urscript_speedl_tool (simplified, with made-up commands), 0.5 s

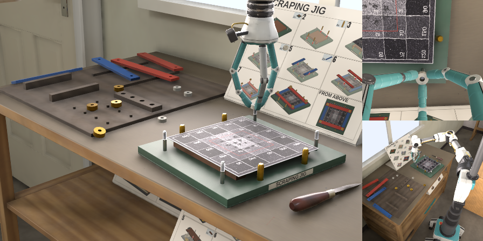R 172 436 1248, 0 100 0, -12 0 99, 16, tips 0 -15 199, 13 6 199, -12 7 199. Base. Camera 508, 0 36 93, 100 0 0

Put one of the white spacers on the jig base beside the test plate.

speedl(in_tool([0.000, -0.001, 0.049, 0.00, 0.00, 0.00]), a=5)
rq_move(253)
set_thumb([0.000, 0.000, 0.000])
set_index([0.000, 0.000, 0.000])
set_middle([0.000, 0.000, 0.000])
set_base([0.000, 0.000, 0.000])
